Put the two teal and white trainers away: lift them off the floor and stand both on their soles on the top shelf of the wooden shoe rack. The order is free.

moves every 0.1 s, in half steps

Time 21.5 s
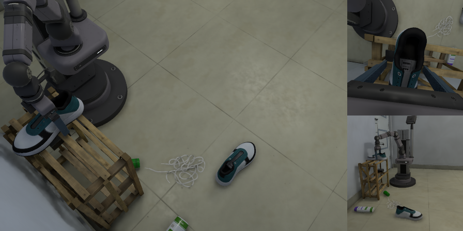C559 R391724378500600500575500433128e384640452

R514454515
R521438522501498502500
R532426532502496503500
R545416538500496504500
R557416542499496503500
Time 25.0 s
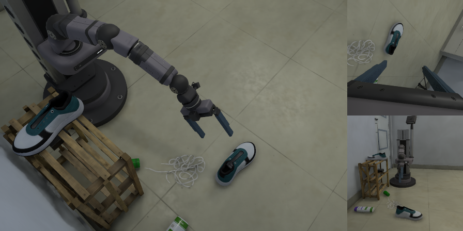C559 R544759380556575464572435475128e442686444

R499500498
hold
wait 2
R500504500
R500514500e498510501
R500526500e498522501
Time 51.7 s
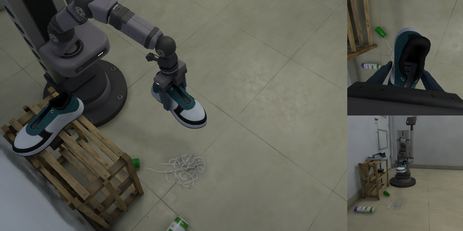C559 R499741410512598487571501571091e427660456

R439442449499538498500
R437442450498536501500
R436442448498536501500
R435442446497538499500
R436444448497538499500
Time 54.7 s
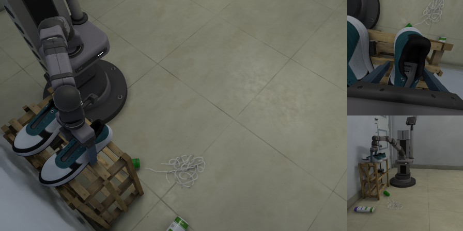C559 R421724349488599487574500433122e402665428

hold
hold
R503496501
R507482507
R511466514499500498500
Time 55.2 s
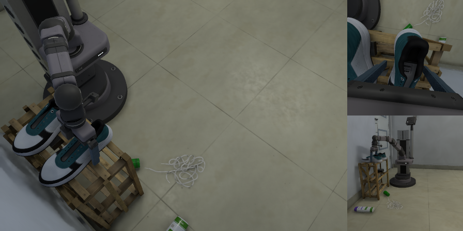C559 R422722350488599487574500433128e402665428

R516446521
R519432526496500498500
R521420529493498497500
R516412533493498497500
R506416543
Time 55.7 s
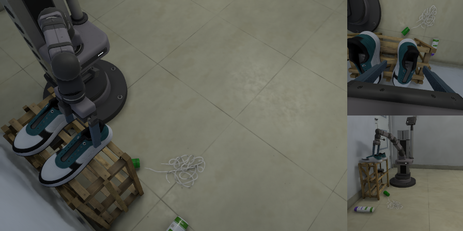C559 R426702358491598483575495434128e403660434

R493422556
R478436571503500501500
R467450578506502501500
R465456576507502503500
R471460566507502503500
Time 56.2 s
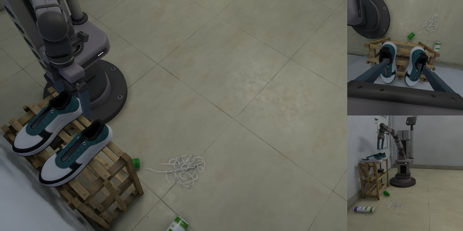C559 R419686377490598486574498433128e397648448

R482464550
R488472534
R496484517503500501500
R499496506
hold
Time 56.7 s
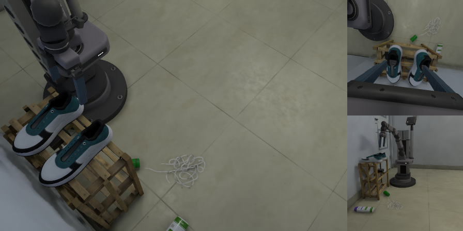C559 R417682383489599487574500433128e395646453

hold
hold
hold
hold
hold
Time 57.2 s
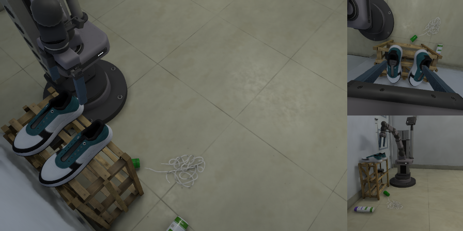C559 R417682383489599488574500433128e395646453

hold
hold
hold
hold
hold
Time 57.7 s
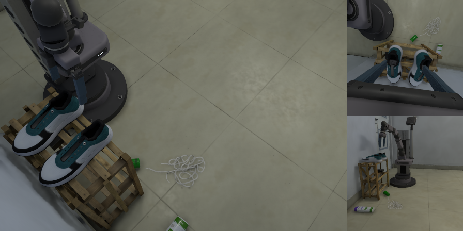C559 R417682383489599488574500433128e395646453

done
